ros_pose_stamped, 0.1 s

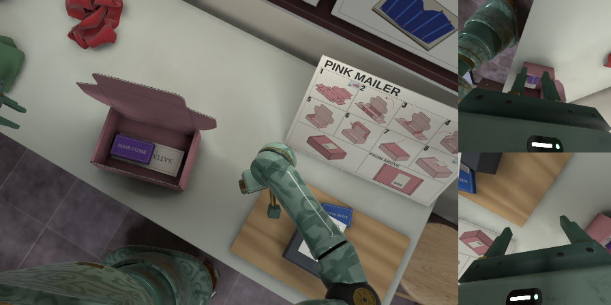R 402 -348 119, 1 1 -100, -45 89 1, 98. L 444 253 210, -4 -34 -94, 99 -10 0, 31. Base. Camera 214 -305 1135, 24 5 -97, 17 -99 -1
right_pose: {position: {x: 0.4020, y: -0.3484, z: 0.1189}, orientation: {x: -0.234, y: 0.972, z: 0.006, w: 0.005}}
right_gripper: {position: 0.0982}
left_pose: {position: {x: 0.4444, y: 0.2534, z: 0.2097}, orientation: {x: 0.732, y: 0.659, z: -0.128, w: 0.114}}
left_gripper: {position: 0.0305}
base: {forward: 0.0000, left: 0.0000, turn_left: 0.000}

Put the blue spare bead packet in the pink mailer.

right_pose: {position: {x: 0.3948, y: -0.4055, z: 0.1194}, orientation: {x: -0.161, y: 0.987, z: 0.006, w: 0.000}}
left_pose: {position: {x: 0.4445, y: 0.2537, z: 0.2096}, orientation: {x: 0.732, y: 0.659, z: -0.128, w: 0.113}}
base: {forward: 0.0001, left: -0.0003, turn_left: 0.000}
